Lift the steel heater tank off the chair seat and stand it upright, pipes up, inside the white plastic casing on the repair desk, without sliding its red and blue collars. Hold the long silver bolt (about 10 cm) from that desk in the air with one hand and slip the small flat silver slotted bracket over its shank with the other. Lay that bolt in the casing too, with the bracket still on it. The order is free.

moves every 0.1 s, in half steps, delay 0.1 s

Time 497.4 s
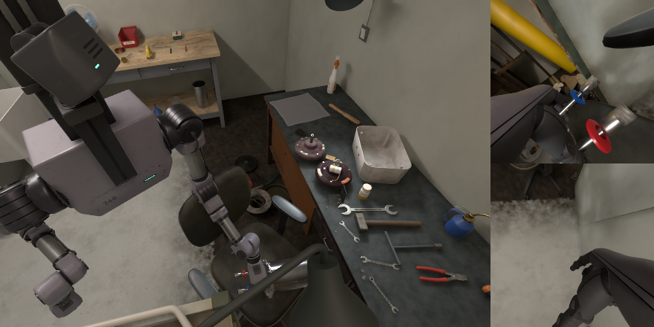C547 R323739320425554538538582457064t515493624i525600626m505544574r489540566l473538559e297669366 L492809349495600499474500597078t514507624i525403627m505425624r486414622l463410609e445706410

L485422494493498527500t505464503i500514502m500507499l499504501
L497420498492498529500t503464502i500514502l499504501
L510418500490498532500t501464502i499516502r500504500l499503501
L519418504490500535500i499516503l499503501
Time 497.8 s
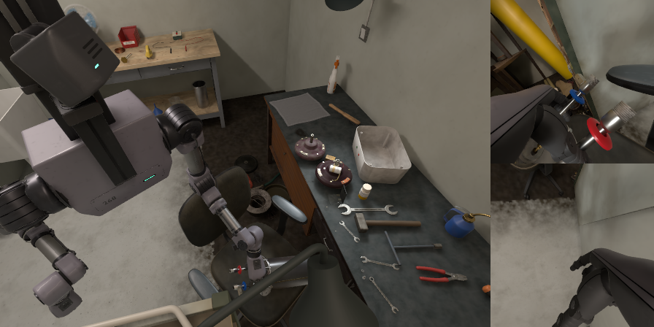C547 R323739320425554538538582457064t515493624i525600626m505544574r489540566l473538559e297669366 L490793348474596493473500596078t516506625i525401626m505425625r486415622l463411609e445705420

L528420505490500535500t501466502i499517502r500505500l499503501
L537424506489500536500i500516502r500506499l499503501
L545432509489500536500i500514502m500508498r500507499l498503501
L548434511489500536500i500511502m500509498l499504501
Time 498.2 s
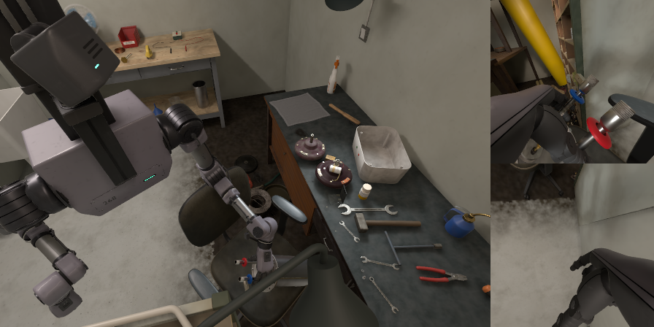C547 R323739320425554538538582457064t515493624i525600626m505544574r489540566l473538559e297669366 L495777350450586486473500596074t516504625i525406627m505424625r486414622l463410609e460702428

L548440511489500536500i500511502l498504501
L548446511490500539500t500469502i500513502r500507500l498503501
L548452511490500539500i500514502l498504501
L548456511489500536500i500514502l499505501
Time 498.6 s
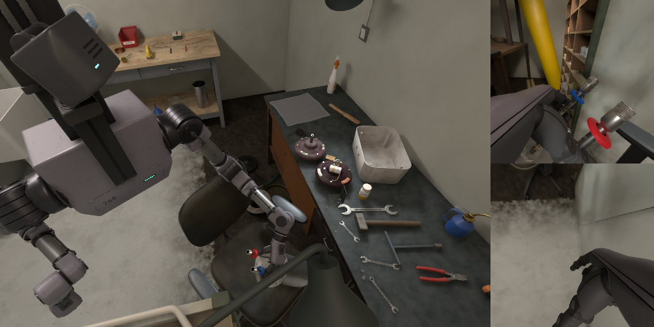C547 R323739320425554538538582457064t515493624i525600626m505544574r489540566l473538559e297669366 L505766353429567481473500596076t516504625i525404627m505424625r486415622l463409608e477697428

L543458508489500536500i500513502r500506500l498501500
L539454507489500536500i500512502r500505500l499505501
L532448503489498536500i501512502m500508499r500506500l499506502
L529442501490498535500i500513502l499506501
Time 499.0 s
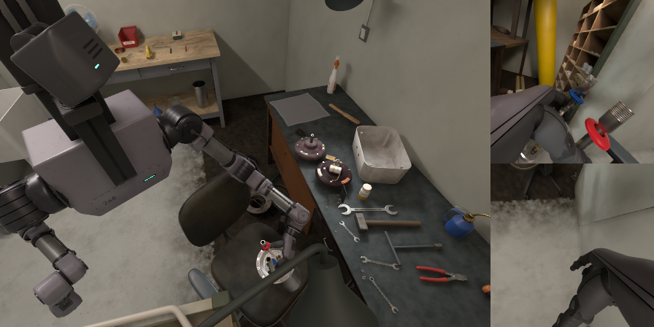C547 R323739320425554538538582457064t515493624i525600626m505544574r489540566l473538559e297669366 L512756354413544476473500596076t513504625i525403627m505423625r486412622l463412609e489693422

L533432491491496528500t505469502i500514502r500507499l498503500
L541420482493494517500i500514502m500510498r500507499l497500500
L545414470497492508500t505469502i500513502r500507499l497501500
L542416464499490502500i501512502r500508499l497503501
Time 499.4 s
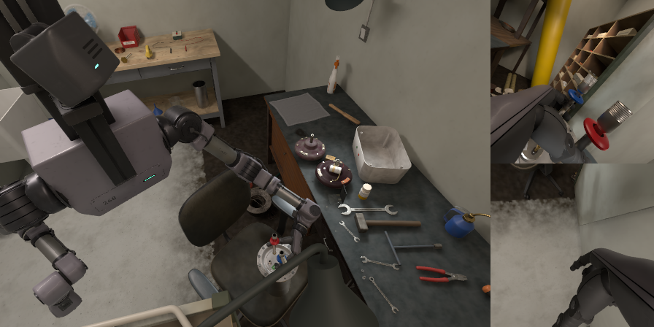C547 R323738320425554538538582457064t515493624i525600626m505544574r489540566l473538559e297669366 L517742352408528471470500595075t513504625i525404627m505423625r486413622l463411609e494690420

L538418459500490500500t505469502i501512502r500508499l497504501
L540416460500488500500t505469502i501513502r500508500l497504501
L540418460498488499500i501513502r500508500l497503501
L541420462498488499500i501513502r500508500l496503500
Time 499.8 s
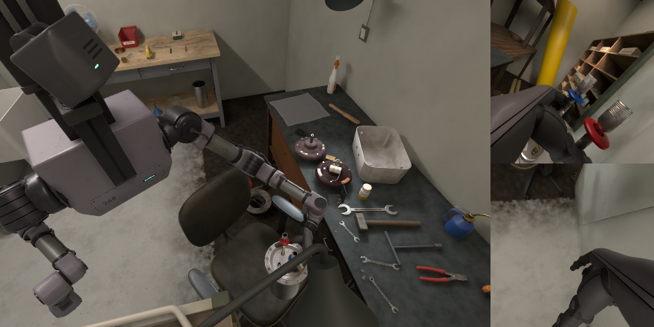C547 R323738320425554538538582457064t515493624i525600626m505544574r489540566l473538559e297669366 L526724342411526463461500592076t514504625i525404627m505423625r486413622l463412609e497686425

L540418460498488499500t505469502i501513502r500507499l496503500
L541418458500488500500i501512502r500507499l496503500
L540420460500488500500i501512502r500507499l496503501
L542418461498488499500i501512502r500508500l496503501
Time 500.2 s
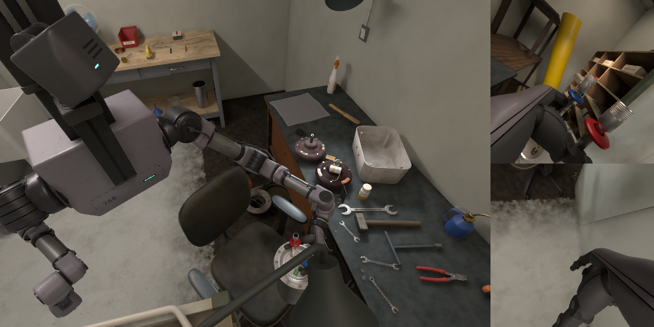C547 R323738320425554538538582457064t515493624i525600626m505544574r489540566l473538559e297669366 L533710334414525456455500589076t515504625i525404627m505423625r486413622l463411608e500683425

L542418461499488497500t505470502i501513502r500507500l496503501
L540418460501488498500i501513502r500507500l496504501
L540420460500488500500i501513502r500507500l496504501
L540418460500488500500i501512502r500507500l496504501
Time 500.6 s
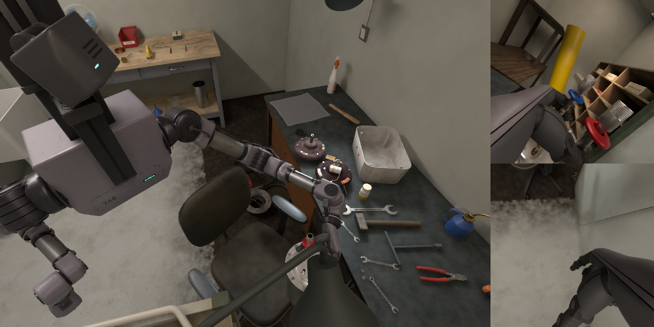C547 R323738320425554538538582457064t515493624i525600626m505544574r489540566l473538559e297669366 L543691325418524448446500584075t516504625i525404627m505423625r486413622l463412609e506679422

L540416460500488500500i501512502m500509498r500507499l495503500
L540418460498488499500i501512502m500509499r500507499l495503500
L540418460499488497500t504470502i501513502r500507499l495503500
L540418460501488498500i501513502r500507500l495502500
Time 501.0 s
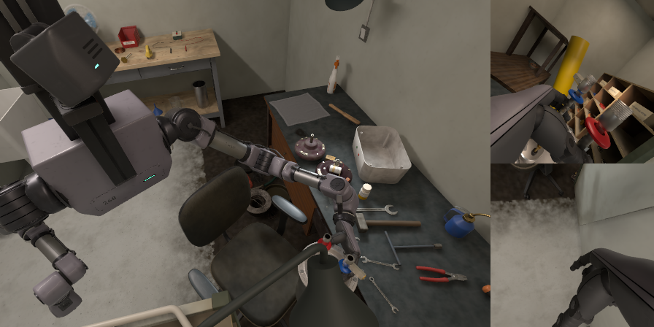C547 R323739320425554538538582457064t515493624i525600626m505544574r489540566l473538559e297669366 L551675316423524441439500579076t516504625i525403627m505423626r486414622l463412608e510676415

L538418459500488500500i501513502m500509498r500507500l495502501
L540418460500488500500i501512502r500507500l495502501
L539418461500488500500i501512502r500507500l495503501
L540416460500488500500i501512502r500507500l495505501
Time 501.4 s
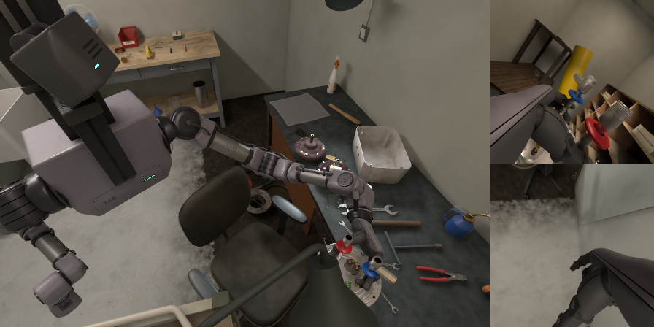C547 R323738320425554538538582457064t515493624i525600626m505544574r489540566l473538559e297669366 L559659307428523435433500574076t515504625i525403627m505423626r486413622l463411608e514671405

L539418461501488498500i501512502r500507500l495505501
L536422462499490497500i501513502r500507499l495504500
L529436469499492497500i502513502r500507499l495503500
L520452478500494500500i502512502r500507500l494503500
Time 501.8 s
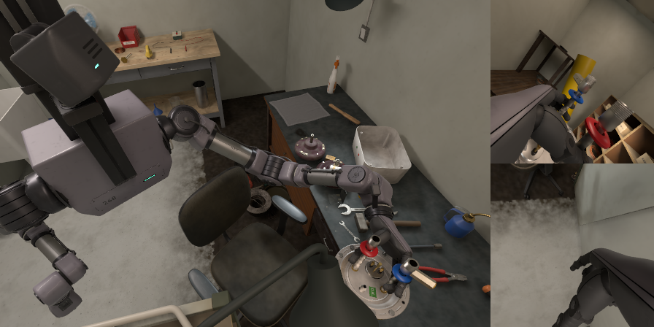C547 R323739320425554538538582457064t515493624i525600626m505544574r489540566l473538559e297669366 L566644299433522430428500569075t515504625i525404627m505423625r486414622l463411608e518665394

L512470489i502512502r500507500l494502501
L505484496501498498500i502511502r500507500l494503501
Lt504471502i502512502r500507500l494503501
Li502513502r500507500l494504501
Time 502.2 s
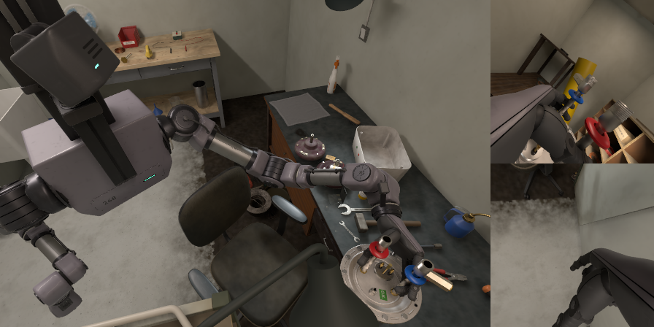C547 R323739320425554538538582457064t515493624i525600626m505544574r489540566l473538559e297669366 L567641298434522428427500568076t515504625i525403627m505423625r486413622l463411608e518663392

Li502513502r500507500l494504501
L504492501i502512502r500507500l494504501
Li502511502r500507500l494504501 B500501501
Li502511502r500507499l494504500 B501506504
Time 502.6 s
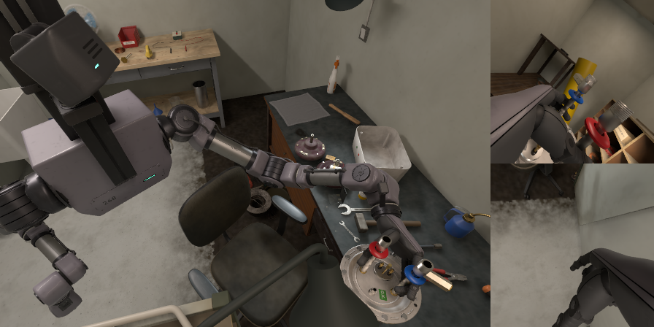C547 R323738320425554538538582457064t515493624i525600626m505544574r489540566l473538559e297669366 L567641298434522428427500568076t515504625i525403627m505423625r486413622l463411609e518663392

Li502512502r500507499l494505500 B503514509
Li502513502m500508499r500507499l493504500 B505522515
L508490503502500497500i502513502r500507500l493501500 B506530521
Li502512502r500507500l493501500 B507538527
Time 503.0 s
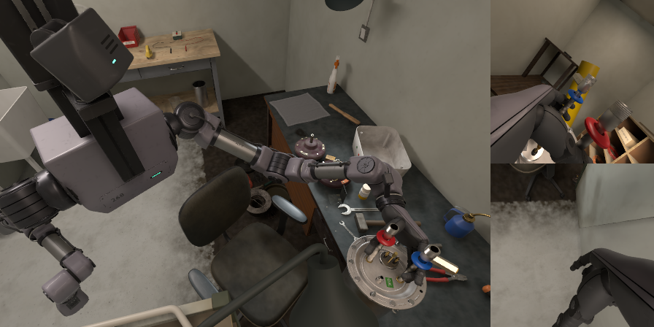C547 R332738321424554535539582459064t515493624i525600626m505544574r489540566l473538559e305669366 L578641309437522426424500565075t515504625i525404627m505423626r486414622l463411608e525663401

Li502511502m500509498r500507500l493502501 B508545532
Li502511502r500507500l493503501 B509551536
Lt505472502i502512502r500507500l493503501 B510556539
Li502513502r500507500l493504501 B511561542
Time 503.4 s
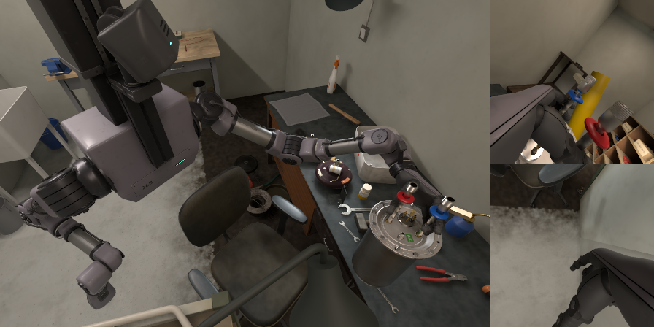C547 R358738326420554527543582463064t515493624i525600626m505544574r489540566l473538559e325669368 L603641340445522419417500556076t515504625i525403627m505423626r486413622l463411608e541663426

Li502513502m500509499r500507500l493504501 B511564544
Li503512502r500507500l493504500 B511567547
Li503511502r500507499l493504500 B511569549
Li503511502r500507499l492504500 B512571550
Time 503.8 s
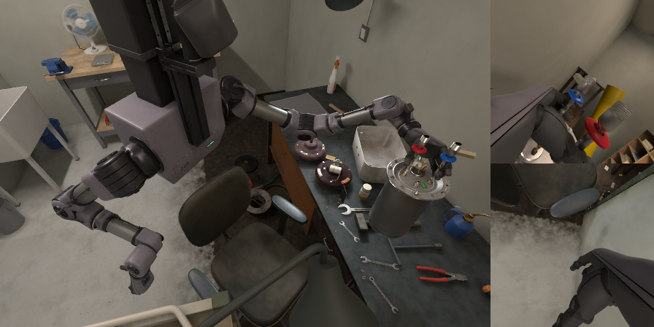C547 R386738335418554517547582469064t515493624i525600626m505544574r489540566l473538559e345669372 L627641378455522413411500546075t515504625i525404627m505423626r486413622l463411608e553663451

Li503512502r500507499l492502500 B512571549
L503494499503500499500i503512502r500507500l492503501 B512570549
Li503512502r500507500l492503501 B511568548
Li503512502r500507500l492504501 B511565545
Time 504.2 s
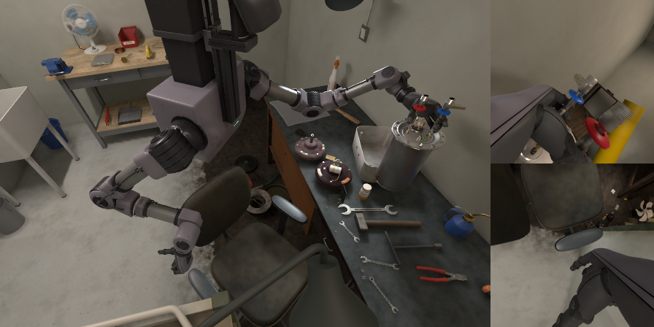C547 R423739352416554503552582477064t515493624i525600626m505544574r489540566l473538559e379669383 L654641435470523407405500531075t515503625i525404627m505423626r486413622l463411608e570663499

Li503512502r500507500l492504501 B510561542
Li503511502r500507500l492504501 B510556539
Li503511502r500507500l492504501 B509551536
Li503512502r500507500l492505501 B508544531
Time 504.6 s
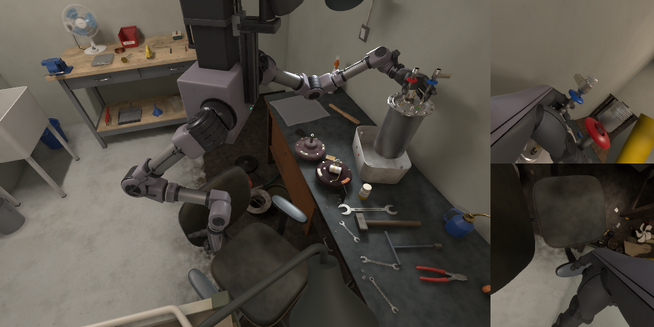C547 R447739369416554493554582484064t515493624i525600626m505544574r489540566l473538559e400669395 L667641478481523404402500519076t515503625i525403627m505423626r486413622l463411608e575663532

L499494497501500498500i503512502r500507500l492504500 B507538527
Li503512502r500507500l492504500 B506530521
Li503512502r500507500l492504500 B505523516
Li503511502r500507500l492504501 B503515510
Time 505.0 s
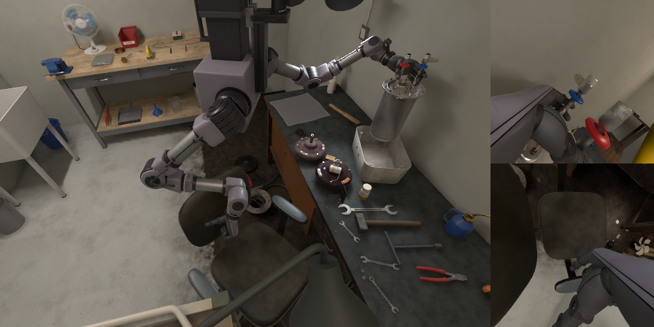C547 R459739379417554488555582487064t515493624i525600626m505544574r489540566l473538559e411669402 L671641504488523403401500512075t516503625i525404627m505423626r486414622l463411607e577663551

Lt504472502i503511502r500507500l492504501 B501507505
Li503511502r500507500l492504501
Li503512502r500507500l491504501
Li503512502r500507500l491504501
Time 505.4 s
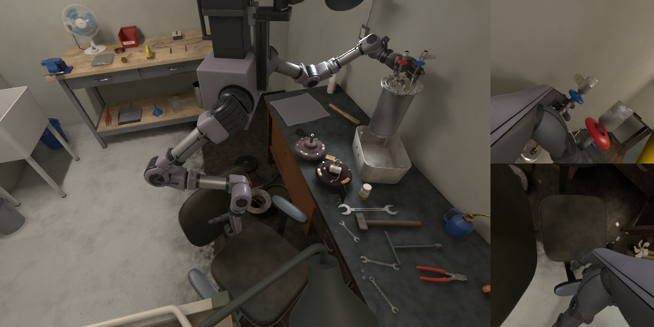C547 R461738380417554487555582488064t515493624i525600626m505544574r489540566l473538559e413669403 L671641506489523403401500512076t515503625i525403627m505423626r486414622l463411608e577663553

Li503512502r500507500l491504501
Li504511502r500507499l491503500
Li504511502r500507499l491504500
Li504511502r500507500l491504500
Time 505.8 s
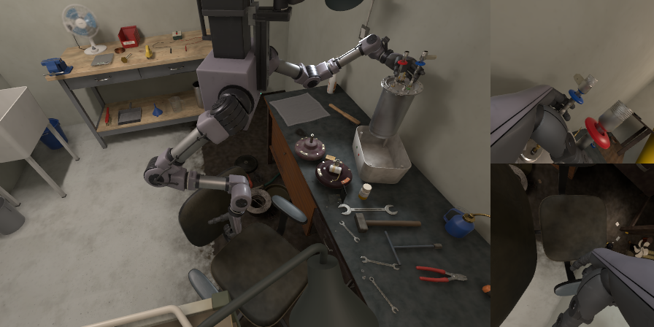C547 R461739380417554487555582488064t515493624i525600626m505544574r489540566l473538559e412669403 L671641506489523403401500512076t515503625i525403627m505423626r486414622l463411608e577663553

Li504512502r500507500l491504501
Lt503472502i504512502r500507500l491504501
Li504512502r500507500l491504501
Li504511502r500507500l491504501
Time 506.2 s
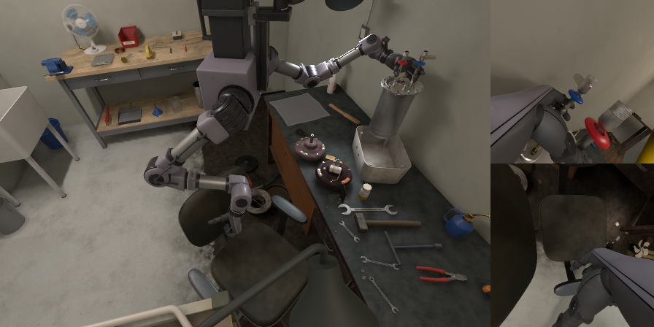C547 R461739380417554487555582488064t515493624i525600626m505544574r489540566l473538559e412669403 L672641506489523403401500512075t515503625i525404627m505423626r486414622l463411608e577663553

Li504511502r499507500l491504501
Li504511502r499507500l491505501
L504506498t505472502i504511502r499507500l490505501
L505526489503500502500i504512502r499507500l490504500
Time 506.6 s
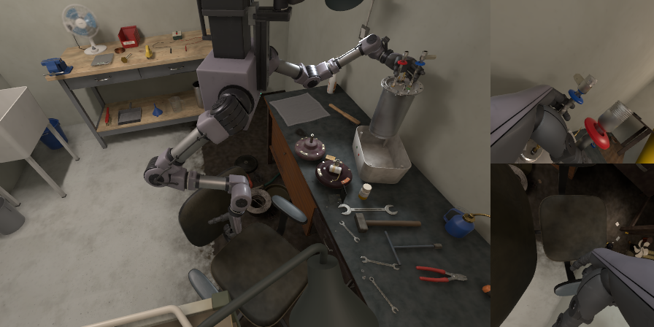C547 R461739381417554487555582488064t515493624i525600626m505544574r489540566l473538559e412669403 L672642506489523403401500512076t515503625i525403627m505423626r486413622l463411608e577664553

L505550486i504512502r499507500l490504500
L503568492i504511502r499507500l490504501
L503580499i504511502r499507500l490504501
L503578502i504511502r499507499l490504501
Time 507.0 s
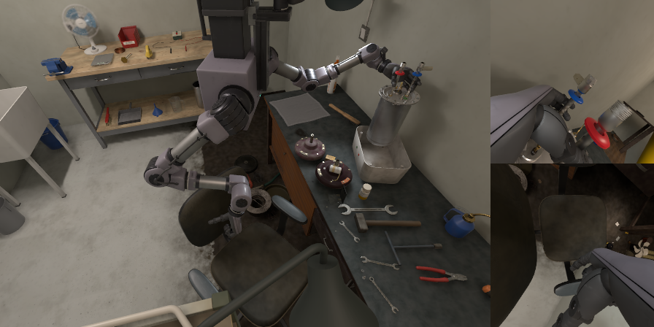C547 R461739380417554487555582488064t515493624i525600626m505544574r489540566l473538559e412669403 L672655504488523403401499512076t515503625i525403627m505423626r486413622l463411608e575667551

L503578502i504511502r499507499l490504500
L503574502i504511502r499507500l490504500
L502564501i504511502r499507500l490505501
L503546499i504511502r499507500l490505501
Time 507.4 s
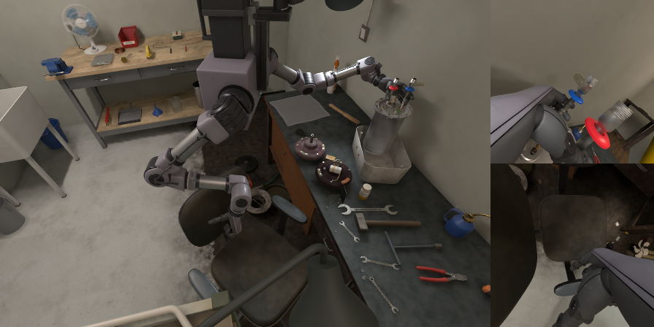C547 R461739380417554487555582488064t515493624i525600626m505544574r489540566l473538559e412669403 L672674504488523403401499512076t515503625i525403627m505423626r486413622l463411607e572672550

L504528501t501466501i499515502m500509496r500504499l501503502
L505518503
L503514502
L503512502t505467501i499513502m500509498r500506500l501506502
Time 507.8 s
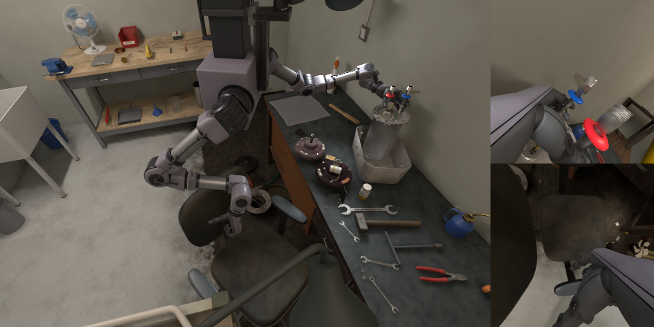C547 R461739380417554487555582488064t515493624i525600626m505544574r489540566l473538559e412669403 L672681504488523403401499512074t511502625i525405627m505423624r486412622l463409608e572673549

L503508502
Lt507467502m500509499l501507502
L500502500t506468502i499515503l500506502
hold
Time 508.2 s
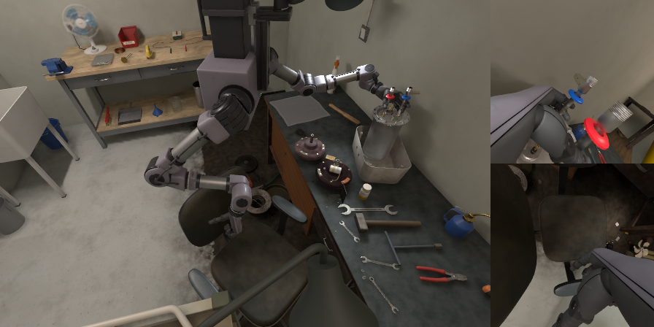C547 R461739381417554487556582488064t515493624i525600626m505544574r489540566l473538559e412669403 L673682504489524403401500512076t514503625i525402627m505422625r486412622l463410609e572672548

Ll500504501
L497506501t503476502i499512502m500506499r500504500l500503501
Lt501493501i500504501m500502500r500501500l500501500
Lt499500500i500499500m500499500r500499500l500499500
Lt500501500
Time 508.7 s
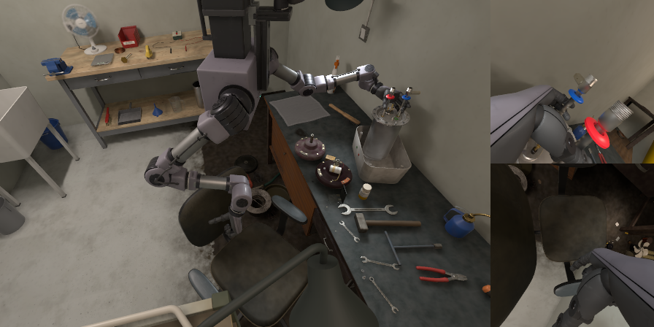C547 R461739381417554487556582488064t515493624i525600626m505544574r489540566l473538559e412669403 L673682504489524404401501512077t515504625i525401626m505422625r486412622l463410609e572673548

Lr500499500
Lt500499501i500502501m500499500r500499500l500499500
Lt500501500i500501500m500497500r500497500l499497499
L499504502499500502500t501503499i500501500m500490500r499490500l499495498
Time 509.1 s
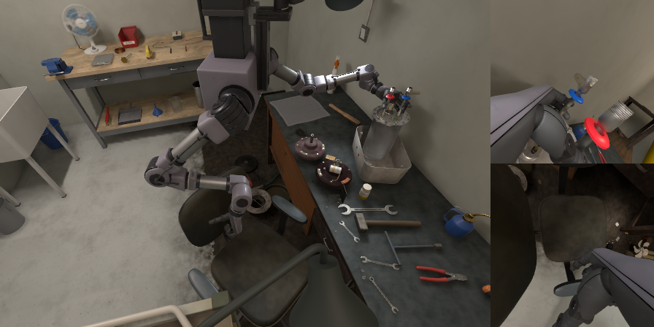C547 R461739381417554487556582488064t515493624i525600626m505544574r489540566l473538559e412669403 L672682504489524404401500512085t514508624i526397625m505419625r485410622l463408608e572673548

Lt501503499i500499499m500483499r499485499l498491496
Lt501502499i500497499m500485500r499490500l498492496
Lt501502499i500495498m500488500r499493500l499494497
Lt501501500i501495498m500490500
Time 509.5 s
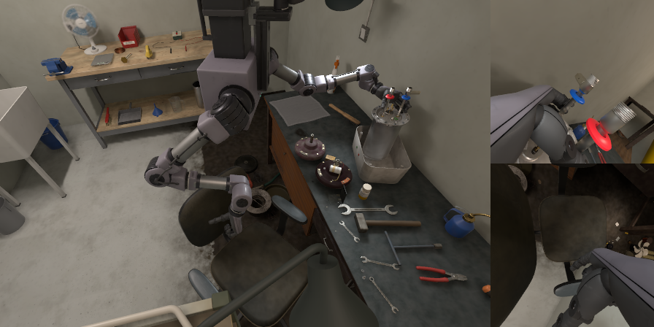C547 R461739381417554487556582488064t515493624i525600626m505544574r489540566l473538559e412669403 L673682504488523403401499512096t515512623i526396625m505401625r484395622l460399604e572673548

L498502499
Li500497499
Lt500499500i500497499
Li500497499
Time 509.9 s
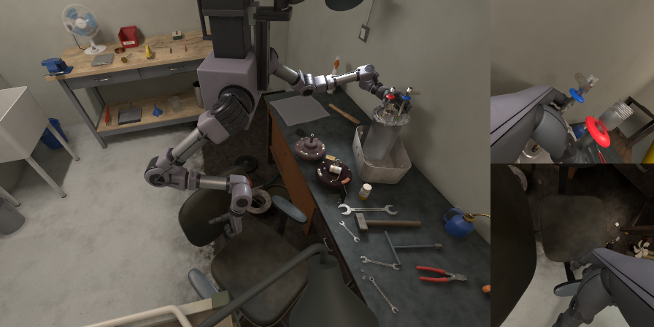C547 R461739381417554487556582488064t515493624i525600626m505544574r489540566l473538559e412669403 L672682504488523403401499512096t516513623i526392624m505394625r484393622l460398603e572673548

L499498504
L502494526i500501500
L506490548i500503501
L508486562
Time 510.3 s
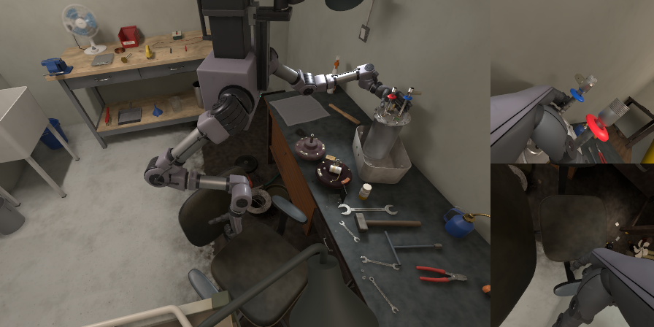C547 R461739380417554487556582488064t515493624i525600626m505544574r489540566l473538559e412669403 L673682507488523403401499512096t516512623i526392623m505394625r484393622l460398603e572672549

L506484562i500502501
L496484563
L479482561
L447478548
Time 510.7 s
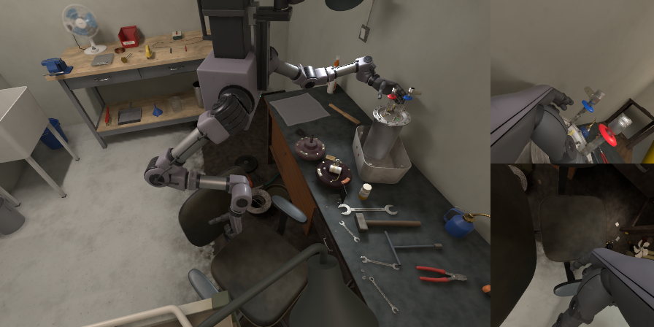C547 R461739380417554487556582488064t515493624i525600626m505544574r489540566l473538559e412669403 L673678521488523403401499512096t516512623i526394624m505394625r484393622l460398603e574666556

L420474535
L409476527500500500500
L415476521
L435480516
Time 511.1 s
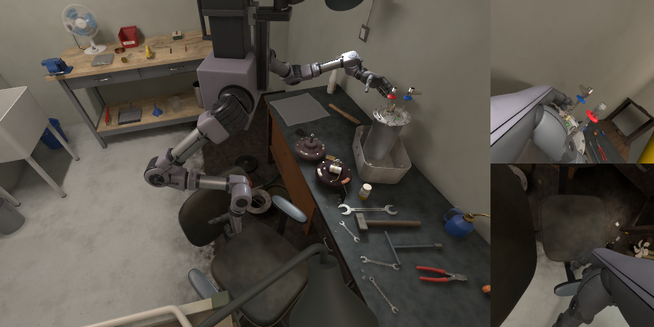C547 R461739381417554487555582488064t515493624i525600626m505544574r489540566l473538559e412669403 L654673529489524404401499511096t516512623i526394624m505394625r484393622l460398603e553669578

L455486512
L477492506
hold
hold
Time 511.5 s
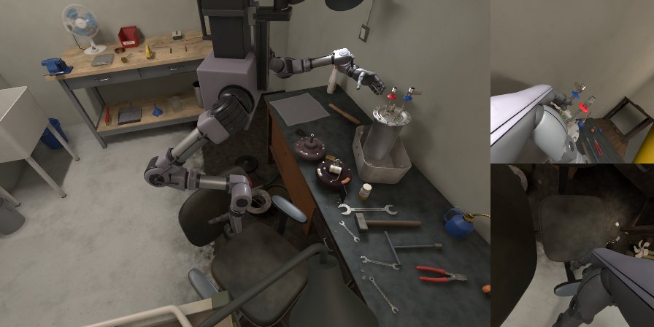C547 R461739381417554487556582488064t515493624i525600626m505544574r489540566l473538559e412669403 L648671530489524403401499511096t516512623i526394624m505394625r484393622l460398603e547666585

hold
hold
hold
hold
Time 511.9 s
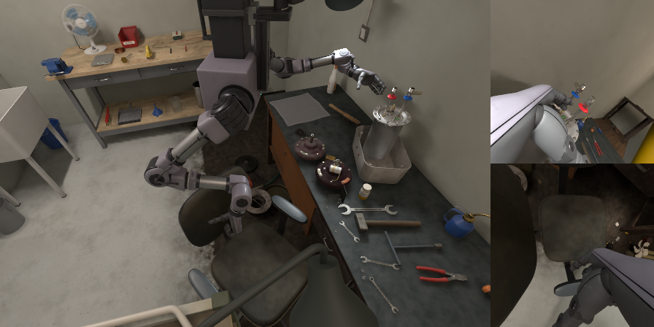C547 R461739381417554487556582488064t515493624i525600626m505544574r489540566l473538559e412669403 L648671530489523403401499511096t516512623i526394624m505394625r484393622l460398603e548666584

hold
hold
hold
hold
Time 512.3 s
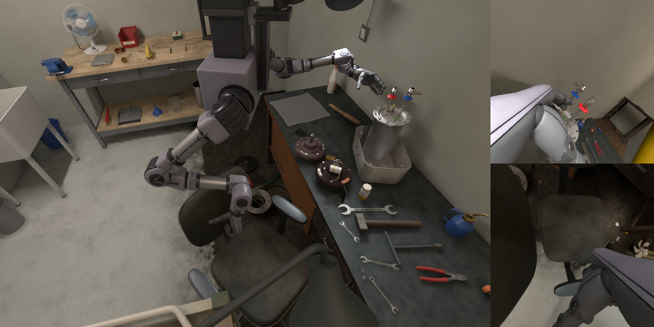C547 R461739381417554487556582488064t515493624i525600626m505544574r489540566l473538559e412669403 L648671530489523403401499512096t516512623i526394624m505394625r484393622l460398603e548666584

hold
hold
hold
hold
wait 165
done
